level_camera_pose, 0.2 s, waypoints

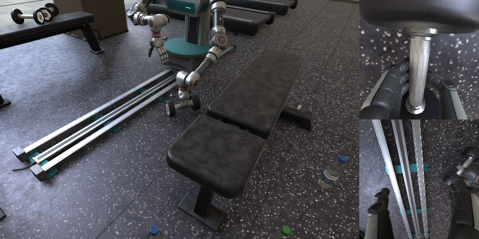R -143 604 1408, 0 100 1, 79 0 -61, 126, tips 0 -75 145, 23 74 147, 0 74 147, -23 74 147. L 41 884 1218, 1 100 1, -37 0 93, 0, tips 0 8 143, 23 -4 145, 0 -5 146, -23 -3 145. Base. Camera 935, 1 63 77, 100 -2 0
R464651602500600501579500439126t500500500i500500500m500500500r500500500 L510721555501600501463500593000t500500500i500500500m500500500r500500500 B500500500

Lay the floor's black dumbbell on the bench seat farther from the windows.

R464650602500600500579500439126 L509708554500600500463500593000t500478486i500513494m500514494r500512495
